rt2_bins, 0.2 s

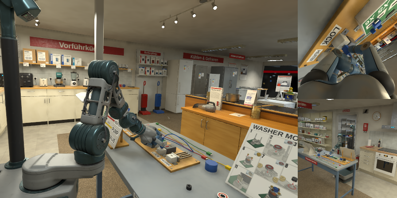R 619 100 73, 79 6 -61, 61 5 79, 0, tips 0 21 129, 17 0 155, 0 -19 96, -16 0 155. Base. Camera 147 -696 467, 43 89 -15, 90 -43 5

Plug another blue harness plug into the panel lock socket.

0 128 128 126 128 128 128 255 128 128 128 128 128 128 128 128 128 128 128 128 128 128 128
